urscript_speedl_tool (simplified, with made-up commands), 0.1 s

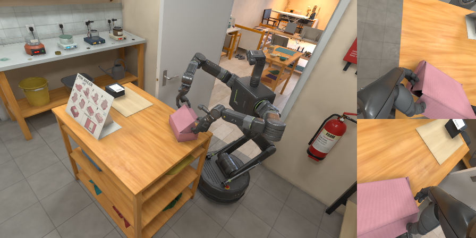R 141 816 1224, 49 85 -20, -73 53 43, 62, tips 15 9 125, 24 86 125, 7 86 126, -10 40 66, -22 39 60. L 206 821 1042, -24 55 80, 34 -72 60, 54, tips 15 -13 124, 24 -83 125, 6 -81 124, -10 -41 61, -21 -40 55. Base. Camera 1807, 7 60 79, 99 -11 0

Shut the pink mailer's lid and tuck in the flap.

right: speedl(in_tool([0.005, -0.008, -0.016, -0.36, -0.49, -0.05]), a=5)
right: rq_move(91)
right: set_thumb([-0.001, -0.011, -0.009])
right: set_index([0.000, 0.000, 0.000])
right: set_middle([0.000, 0.000, 0.000])
right: set_ring([0.000, 0.000, 0.000])
right: set_little([0.000, 0.000, 0.000])
left: speedl(in_tool([0.000, 0.000, 0.000, 0.00, 0.00, 0.00]), a=5)
left: rq_move(124)
left: set_thumb([-0.003, 0.010, 0.003])
left: set_index([0.000, 0.000, 0.000])
left: set_middle([0.000, 0.000, 0.000])
left: set_ring([0.000, 0.000, 0.000])
left: set_little([0.000, 0.000, 0.000])
set_base([0.000, 0.000, 0.00])
